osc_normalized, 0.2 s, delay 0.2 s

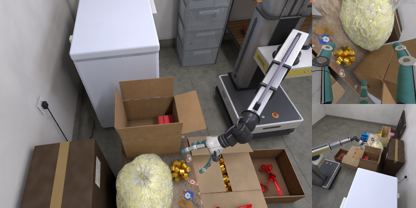R 601 -736 232, 3 -79 -62, -86 -34 39, 142, tips 0 -82 147, 71 41 147, -71 41 147. Camera 1000 -946 1184, -61 6 -79, 13 99 -3

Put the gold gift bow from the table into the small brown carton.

[0.001, -0.002, -0.124, 0.000, 0.000, 0.000, -1.00, 0.000, 0.000, 0.000, 0.000, 0.000, 0.000, 0.000, 0.000, 0.000]
